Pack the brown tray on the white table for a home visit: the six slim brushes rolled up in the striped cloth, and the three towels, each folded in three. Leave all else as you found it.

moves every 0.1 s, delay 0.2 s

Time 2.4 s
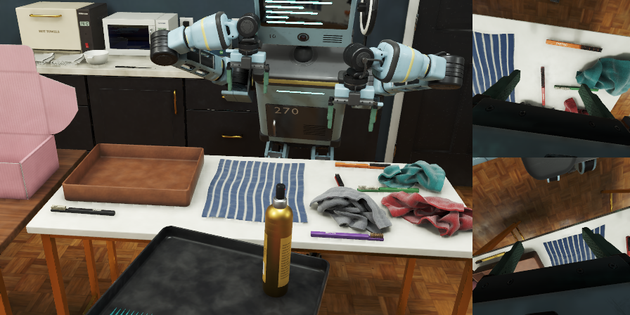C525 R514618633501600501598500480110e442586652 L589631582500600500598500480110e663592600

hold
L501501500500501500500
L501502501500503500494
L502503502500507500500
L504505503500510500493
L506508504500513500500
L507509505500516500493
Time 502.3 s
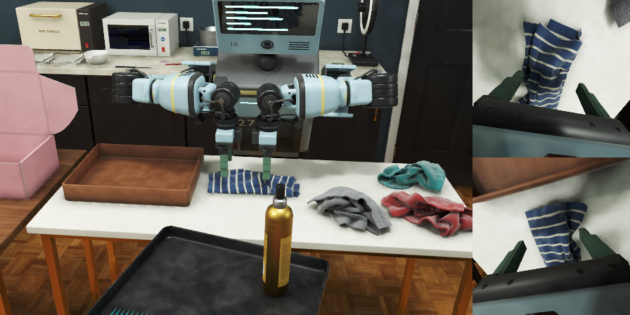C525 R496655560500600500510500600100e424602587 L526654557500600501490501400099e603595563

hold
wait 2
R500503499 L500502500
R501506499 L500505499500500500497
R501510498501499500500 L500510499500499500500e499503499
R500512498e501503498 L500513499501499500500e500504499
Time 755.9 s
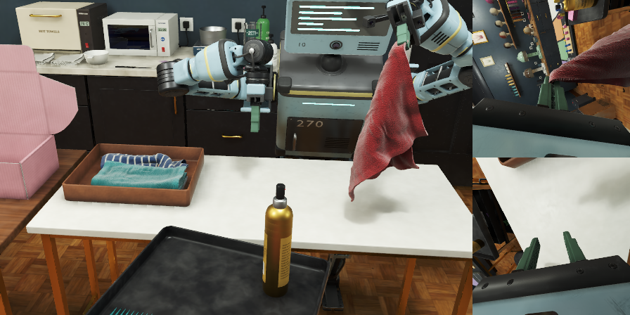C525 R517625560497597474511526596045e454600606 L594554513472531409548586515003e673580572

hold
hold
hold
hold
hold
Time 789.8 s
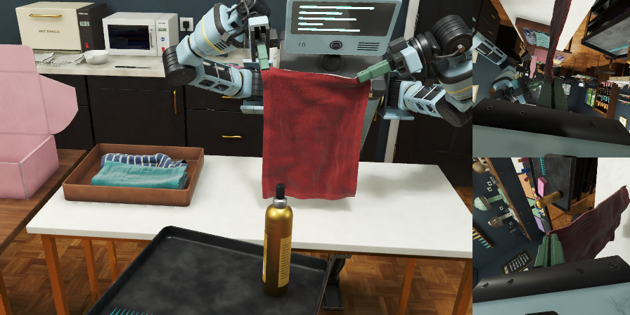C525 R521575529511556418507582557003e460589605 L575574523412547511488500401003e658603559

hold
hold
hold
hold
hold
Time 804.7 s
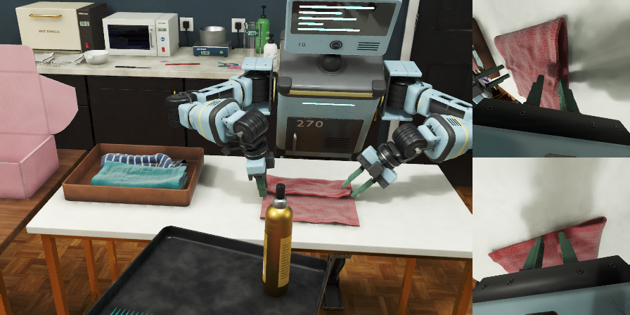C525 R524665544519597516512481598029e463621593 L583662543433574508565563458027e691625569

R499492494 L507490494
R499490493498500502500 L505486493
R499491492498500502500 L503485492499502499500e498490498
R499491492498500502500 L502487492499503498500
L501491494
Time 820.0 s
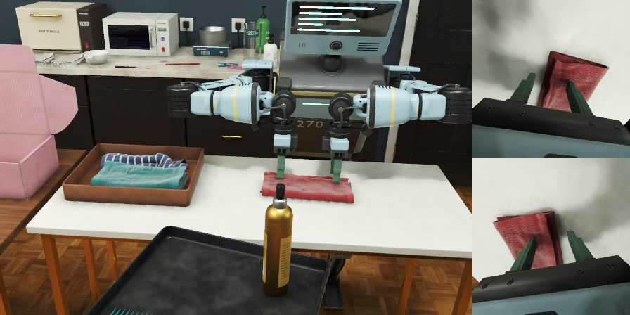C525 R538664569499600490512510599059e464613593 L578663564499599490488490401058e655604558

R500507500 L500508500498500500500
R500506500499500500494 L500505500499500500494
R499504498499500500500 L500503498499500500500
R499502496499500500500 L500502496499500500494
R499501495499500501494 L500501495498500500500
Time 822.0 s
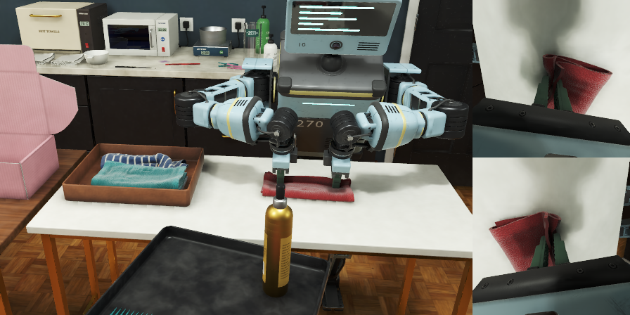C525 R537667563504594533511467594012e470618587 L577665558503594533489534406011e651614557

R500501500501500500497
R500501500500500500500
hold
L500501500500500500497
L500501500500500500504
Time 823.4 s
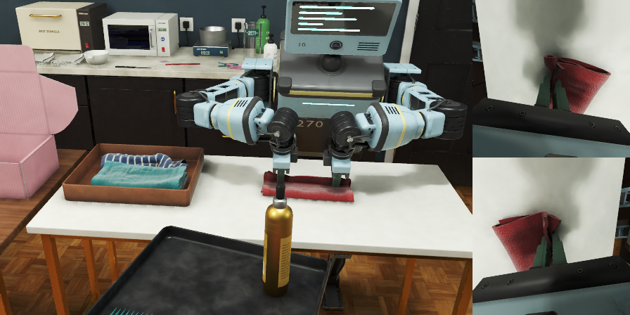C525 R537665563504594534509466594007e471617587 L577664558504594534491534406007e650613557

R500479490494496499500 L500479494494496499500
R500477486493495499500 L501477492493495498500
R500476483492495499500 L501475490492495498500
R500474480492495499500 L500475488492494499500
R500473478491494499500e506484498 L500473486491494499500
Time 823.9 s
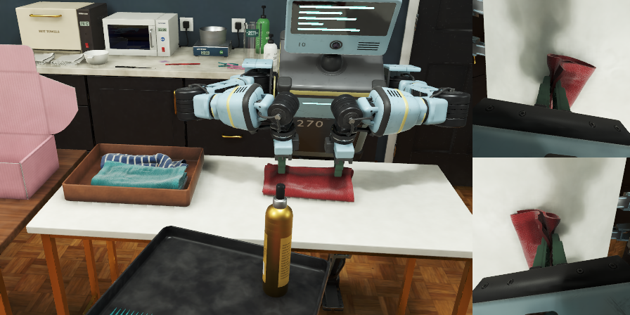C525 R537655558504597525502475597007e471612587 L577654555504597525498525403007e651605558

R500473475491494499500e507483498 L501472485491494498500e499478506
R501473474491494499500e509485497 L501472485491494498500e496478506
R501472472490493498500e509486497 L500473484490493498500e496478507
R501473471489493499500e510486497 L500474483490493498500
R501474471489493499500 L499474483490493499500
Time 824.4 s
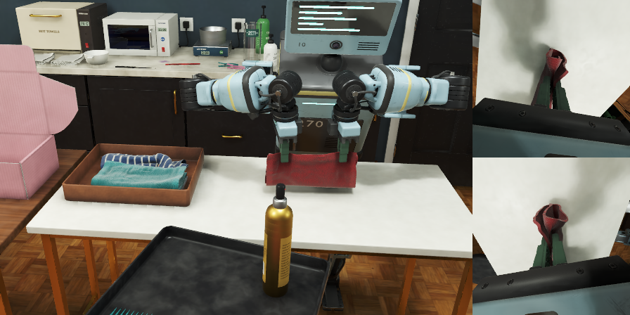C525 R537640546504599510491491599007e475604585 L577639548504599510509509401007e650594560

R501476471490493498500 L500475483489493499500
R501477471490493498500 L500476483489493498500
R502479472490494499500 L499479483490494498500
R502481473489494499500 L499482483491494498500
R502485474490494498500 L499485484491494498500
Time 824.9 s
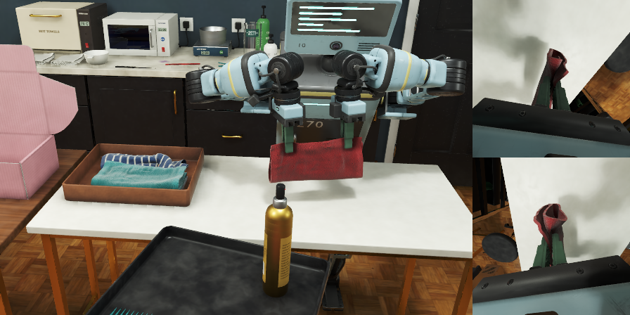C525 R538627530507599492478509597007e480599583 L577626539507599492522490403007e647585564

R502488476491494498500 L499488485490494498500e494488506
R502492478491494499500 L499492487491494499500
R502495480491495499500 L499495488492494499500
R501498483492495499500 L499498490492495499500
R501499487493495499500 L499499492493496499500
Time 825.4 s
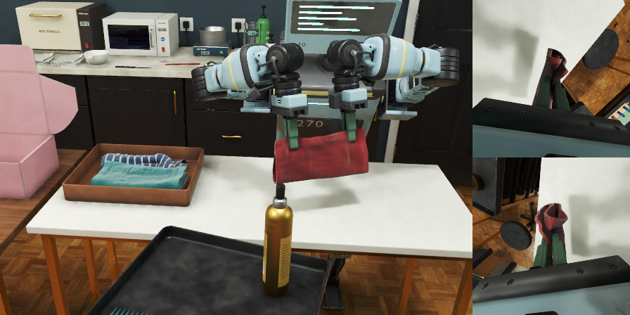C525 R539619517511597477468526591007e484596582 L576618531511597476532474409007e643579567

R501500491494496499500 L499500495494496499500
R501500495495497499500 L500500497495497499500
R500500497496498499500 L500500498
L500500499499499500500
R500500500 L500500500
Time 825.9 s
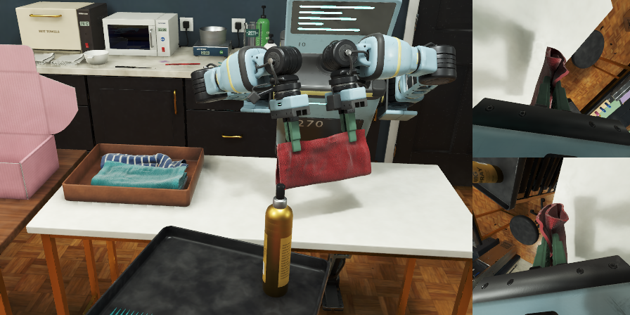C525 R539619510515593467462536585007e484598582 L576618527515593466538463415007e641578568

hold
hold
hold
hold
B501498497
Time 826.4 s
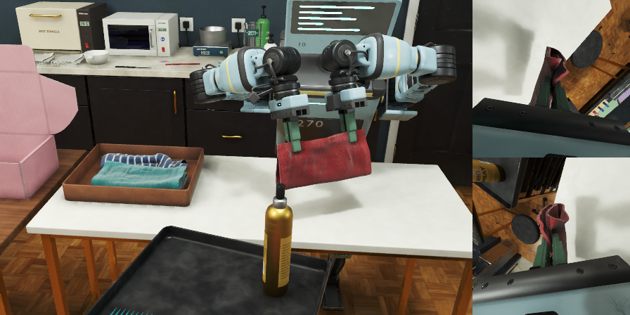C525 R539619510516593466462538584007e483598582 L576618527515593466538463416007e641578568

B502493490
B504487481
R497500500500500500500 B506482472
B507477465
B508473459
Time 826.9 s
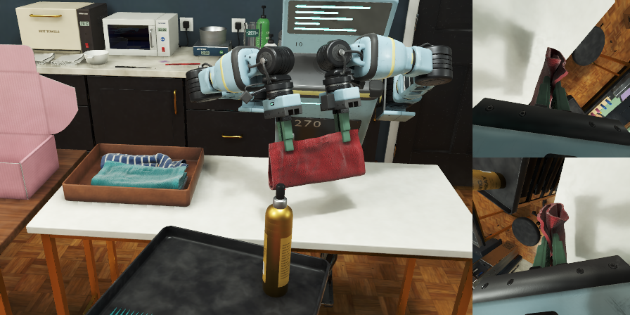C525 R532619511514593465464538585007e478598584 L570618526514593466536463414007e635578565

B509469453
B509466448
B510464446
B510463445
B510463444
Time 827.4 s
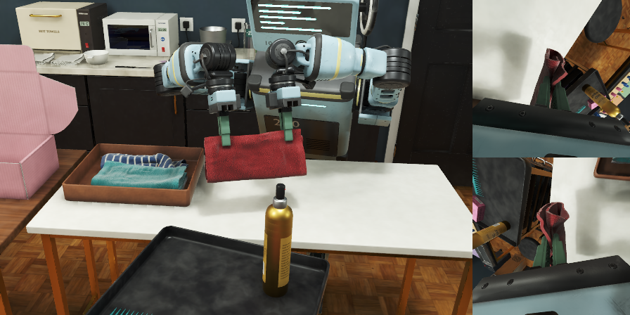C525 R492619520508593464478537590007e450598601 L531618529508593464522463410007e602578557

B510464445
B510466448
R501500500 L501500500500501500500 B509469452
R501500500500501500500 L501500500 B508472457
B507476463
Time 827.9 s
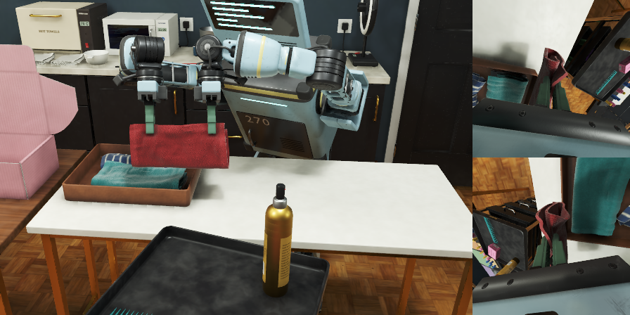C525 R443619540501593462497538593007e419598628 L483618541501593462503462407007e559578553

B505481470
B504486478
B503491487
hold
R501500499
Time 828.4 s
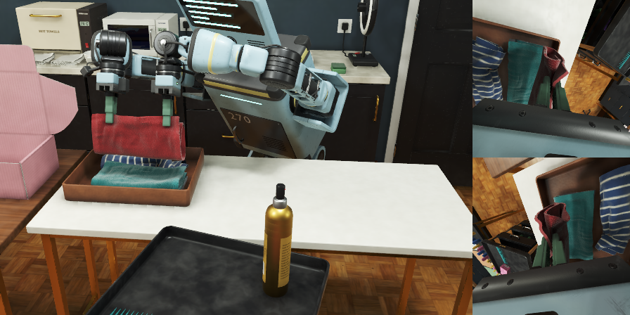C525 R415619558496593462509538592007e402598648 L455618553496593463491462408007e532578556

hold
hold
hold
hold
hold
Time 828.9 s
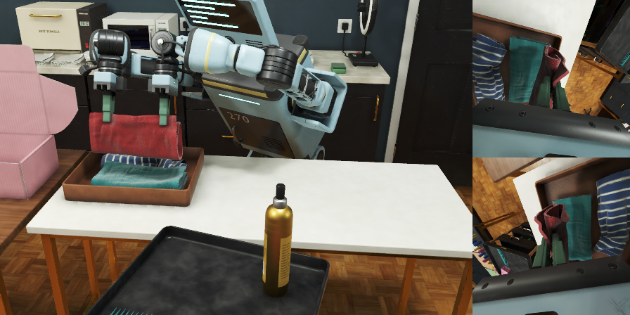C525 R414619559496593463510538592007e402598649 L453618554495593463490463408007e530578556

hold
hold
R500501499 L500501499
R500503498 L500503498
R500506496 L500506496
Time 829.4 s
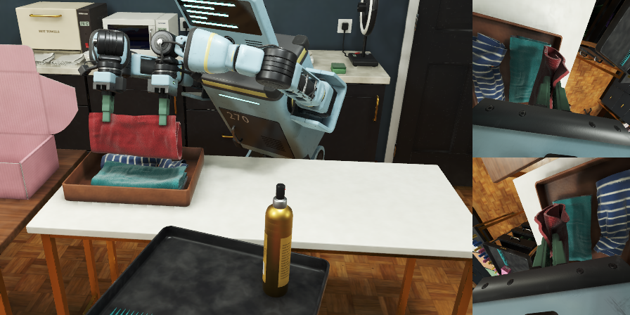C525 R413619559496593463510538592007e402598649 L453618554496593463490462408007e530578556

R499508495 L499508495
R499510494 L499510494
R499511493 L499511493500501500500
R500511492500501500500 L500511492
R500511492 L500511492
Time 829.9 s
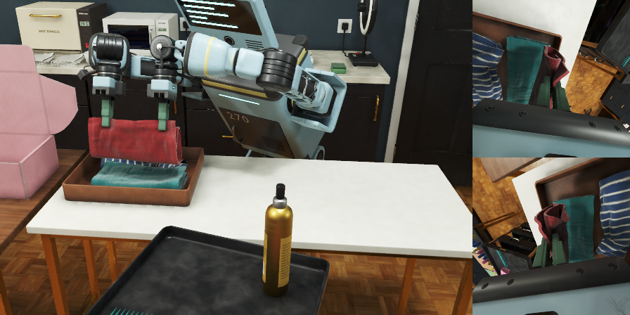C525 R413622557496593463510538592007e402600648 L453621552496593463490463408007e530580555

R500511493 L500512492
R499511493 L499512492500501499500
R499511493 L499511493
R499511494 L500511494
R500511495 L500510495
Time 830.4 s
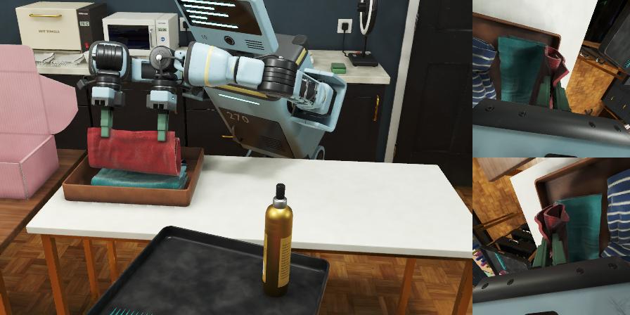C525 R413628553495593463511538592007e403603645 L453628548496593463489463408007e530584552

R500510497 L500510497
R500509498 L500510499
R499509500500501499500 L500509500e501501499
R500509501 L500509501
R500509502 L500508502
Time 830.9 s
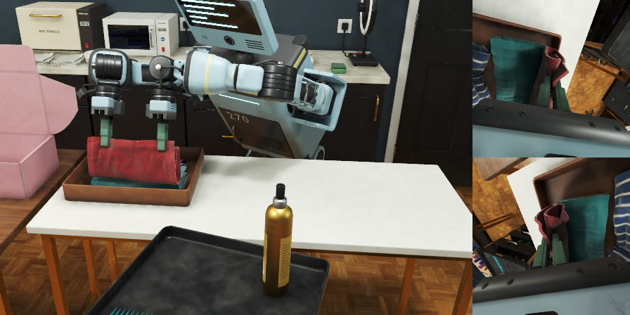C525 R413634550495593463511538592007e403606644 L452633546496593463489463408007e531587551

R501508503501500500500 L500508503
R500508505 L500507505501501500500
R501507507501501500500 L501507507
R501507509502501500500 L501507509502500500500
R501507510502500500500e496498506 L501508509
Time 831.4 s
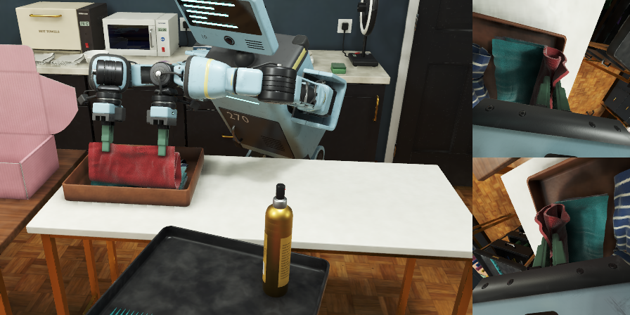C525 R413639552496593463511537592007e402608645 L453638547496593464489463408007e530588550

R501508510502500499500e495500508 L501508510502501499500
R501507509502500499500 L501508510502501499500
R501509509503500500500 L501508510503500500500
R501509509503500500500 L501509510503500500500
R501510510503501499500 L501510510503500499500
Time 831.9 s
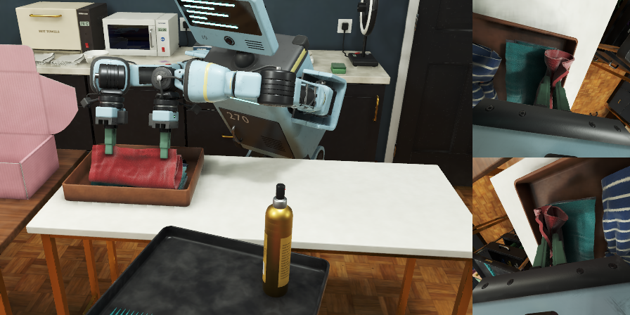C525 R413643557496594466511534593007e399609648 L453642552496594466488466407007e530590550

R501509510503501499500 L501510509503500499500
R501509509503500500500 L501509509503501500500
R501510508503500500500 L501509508503501500500e500502499
R501510507504500499500 L501509507503500500500
R500509507504500499500 L500510507504500499500
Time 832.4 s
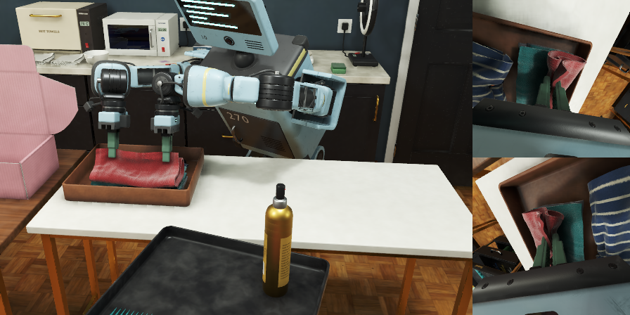C525 R414648562496596471512529595007e398611651 L454647557496596471488471405007e529593549

R500509507504500499500 L501510506504500499500
R501509506504500500500 L501509506504500500500
R501508505504500500500 L500508505504500500500
R501508504503500500500 L500507504504500500500
R500507503503501499500 L500507503503500500500
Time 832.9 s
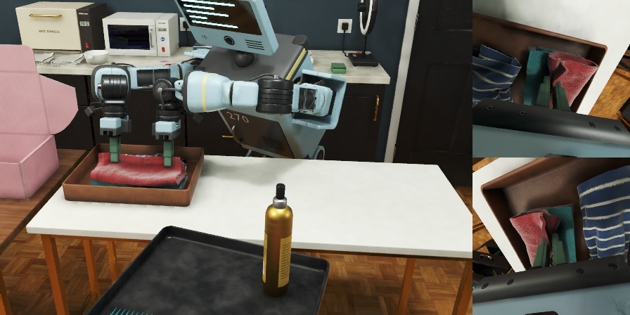C525 R414653565497597477512523597007e397613651 L454652561497597477488477403007e529595548

R500506503503501499500 L501506503502500499500
R500505502502500500500 L501505502502500499500
R500504502502500500500 L500504502502500500500
R500502501
L500501501
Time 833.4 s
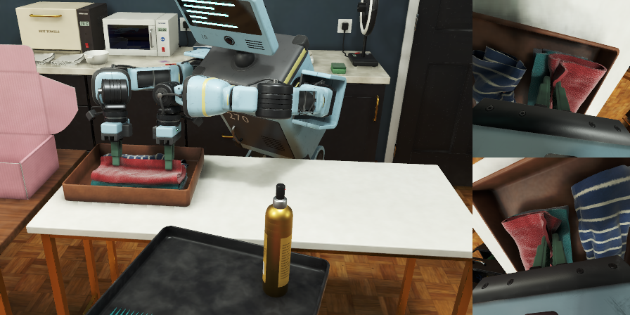C525 R415656567498598482512518598007e397614651 L455655562498598482488482402007e529598547

hold
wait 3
R500501501501500500505 L500501500501500500510
R500502502502500500514 L500501501502500500514
R500502503503500500500 L501501503503500499500
R501501504504500500506 L501501504504500499507
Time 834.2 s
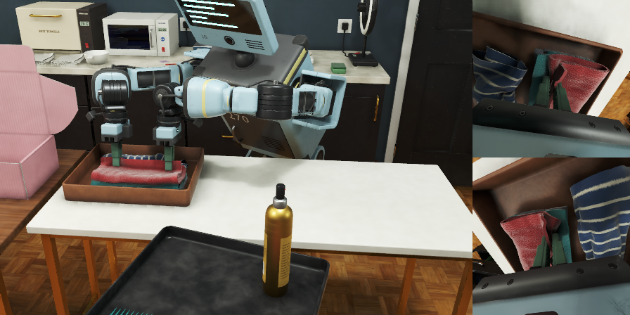C525 R415657568498599483512517598012e397614651 L454656563498598483488483402016e529599547

R501500505504500499500 L500501505505500500500
R501499505504500499504 L500500505505500500503
R500498505504500500500 L501498505504500500500
R500497505504500500500 L501497505503500500500
R501496505 L500496505502500499500
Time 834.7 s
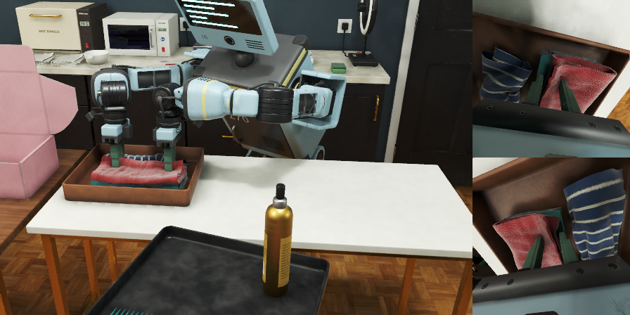C525 R415657570499599490512510599031e398614650 L455656565499600490488490401031e529600546

R501495505502499500500 L500495505502500499500
R500493505 L500493505
R501492504 L501492504
R501491505 L501491505e500490503
R501490506 L501490506e500491503
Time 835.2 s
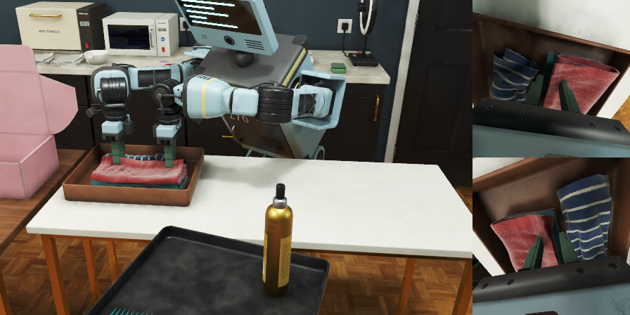C525 R415655572499600494512506599031e398613650 L455654568500600494488494401031e529600547

R500489506499501500500e497494507 L500489506
R500489505e498491506 L500488506499500500500
R500486504499500500500 L500485504498500501500
R501483503498499500500 L501483503498500501500
R501479503497500500500 L500479502498500500500
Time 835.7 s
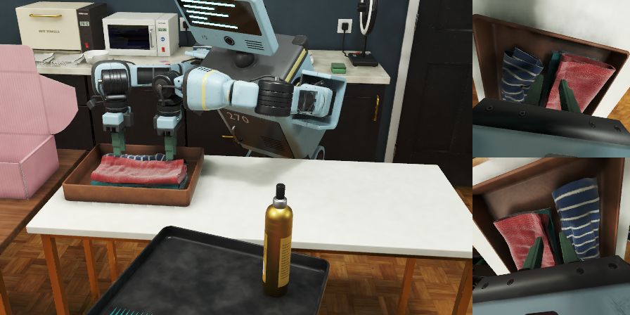C525 R416649575499600493512507599031e397609652 L455648570499600493488493401031e529596548

R501477502497500500500 L500477502497500500500
R500477501497500500500 L500477502497500500500
R500478501497500500500 L500478501497500500500
R500483501 L500483500
R500488501499500500500 L500489500498500500500
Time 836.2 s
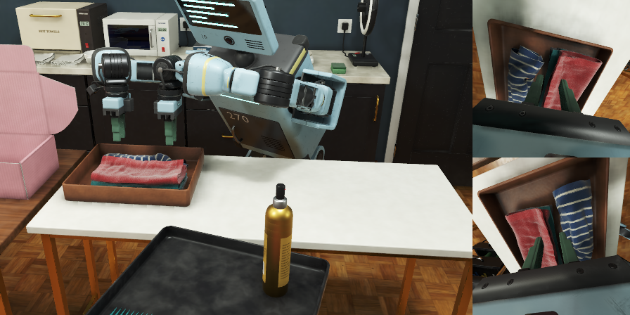C525 R416638576499599488512512599031e397605654 L456637572499599489488489401031e529590551

R500495500 L500495500
hold
hold
hold
hold
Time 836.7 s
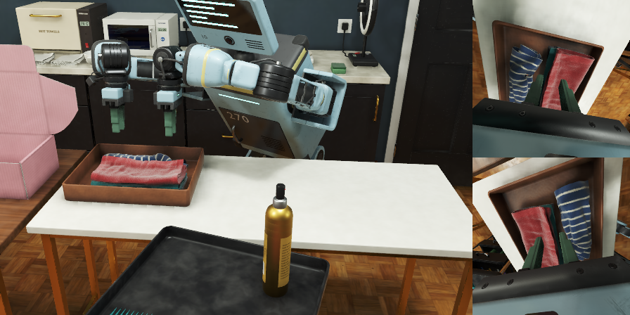C525 R416632577499599486512514598031e397603655 L456632572499599486488486402031e528587552

hold
R501500499
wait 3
R499502499500500500497 L500501499501500500497
R499504498500500500494 L501503497501500500494
R498507495501500500500 L501506495501500500496
R496508493502500500494 L501509493501500500494
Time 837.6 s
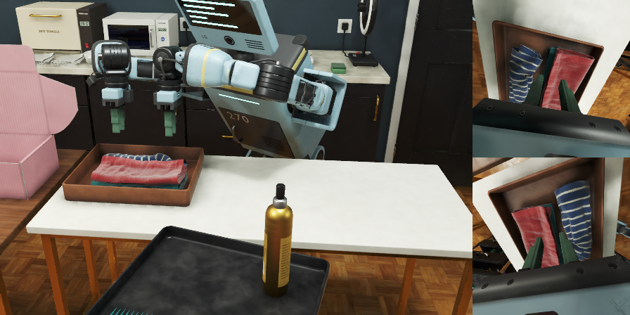C525 R416633576499599486512514598030e397603654 L456632572499599486488486402028e528587552

R496510492 L502511491502500500494e505504495
R496510492501500500494 L502511491502500500494
R495510492501500500500 L502510491
R495510492502500500496 L501510491501500500496
R496511492502500500500 L501510491502500500500
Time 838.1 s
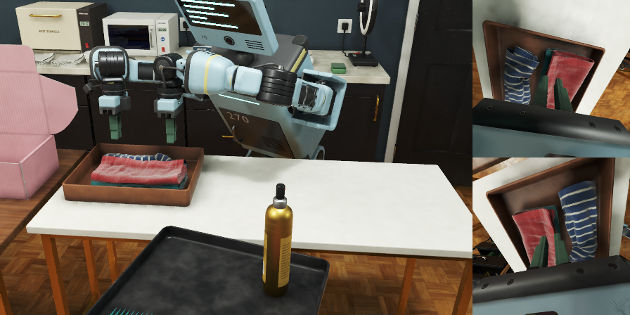C525 R414637573499599489512511599013e398605651 L456636568499599489488489401013e530589550

R496511492502500500497 L502511491502500500497
R496510492e504500493 L502511492
R496510493501500500500 L502511493501500499500
R497511496502500500500 L501512496502500499500
R498513499 L501513499503500500500
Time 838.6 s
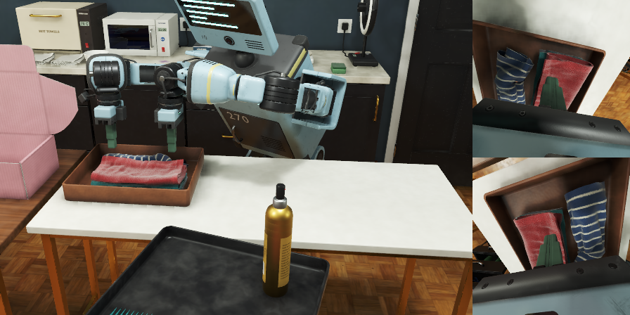C525 R412643569499600492512508599000e401607647 L457642563499600492488491401000e532593547

R499513502502500500500 L501513501
R500514504502500500500 L501513504502500500500
R501513505503500500500 L500513506503500500500
R501512506503500499500 L500512505503500500500
R501511505502500499500 L500511505502500499500
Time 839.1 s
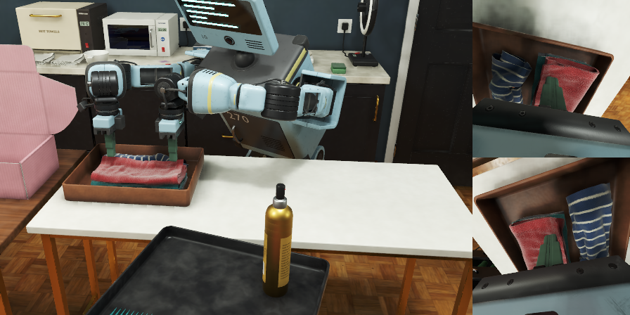C525 R411650568499600496512504599000e401610646 L458649563499600496488496401000e533598545

R500511505502500500500 L500510505502500499500
R500510504 L500510504
R501509503 L501509503e502501499
R500507502 L501507502
R500506502 L500506502
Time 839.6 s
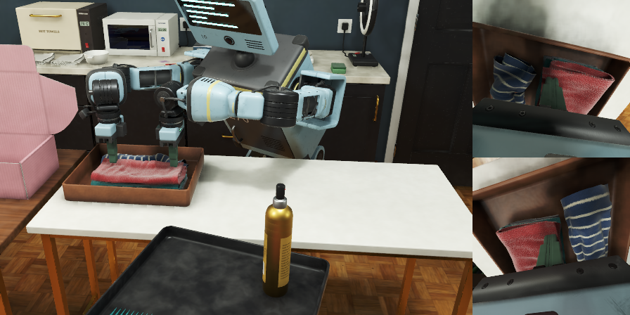C525 R411656571500600500512500599000e400613647 L458655566500600500488500401000e532602544

hold
R500502500 L500502500
hold
R500500500
R500498500 L500499500
R500496500 L500496500
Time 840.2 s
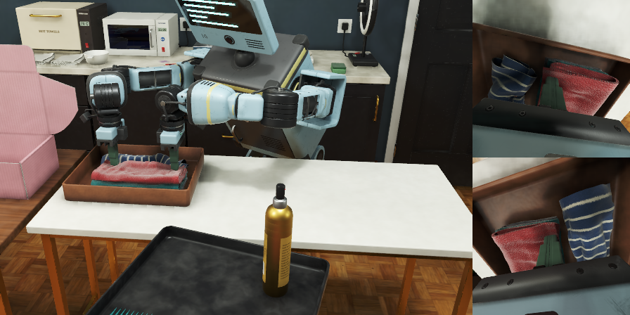C525 R412659572500600500512500599000e399614647 L458657566500600500488500401000e532602544

R500492500 L500492500
R500489500 L500489500
R500487500 L500487500
R501486500500500500508 L500486501500500500508
R502484501499500500500 L500484501499500500500
